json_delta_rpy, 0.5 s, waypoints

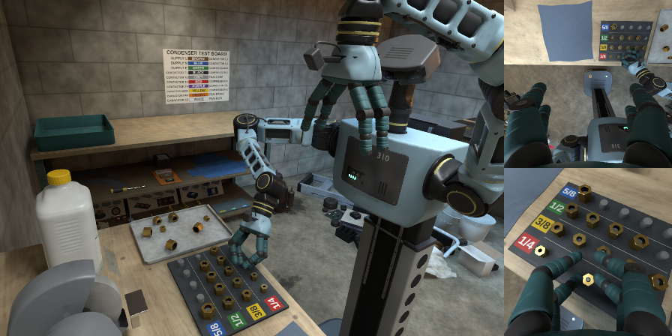R 483 -64 39, 55 32 -77, 50 -87 0, 14, tips 19 -15 131, 19 15 131, -19 15 131, -19 -14 131. L 443 158 452, 0 0 -100, 0 -100 0, 112, tips 19 66 131, 19 -66 131, -19 -66 131, -19 66 131. Base. Camera 819 489 581, -49 -78 -38, -86 52 5

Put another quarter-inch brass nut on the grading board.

{"right": {"position": {"x": 13.7, "y": -26.6, "z": 31.6}, "rotation": {"roll": 0.6, "pitch": -0.5, "yaw": -5.8}, "grip": 0.25, "thumb": {"thumb_x": 0.0, "thumb_y": -7.0, "thumb_z": 0.0}, "index": {"index_x": 0.0, "index_y": 7.1, "index_z": 0.0}, "middle": {"middle_x": 0.0, "middle_y": 6.1, "middle_z": -0.7}, "ring": {"ring_x": 0.0, "ring_y": -7.0, "ring_z": -1.0}}, "left": {"position": {"x": 0.0, "y": 0.2, "z": 0.0}}, "base": {"forward": -0.1, "left": 0.0, "turn_left": 0.0}}
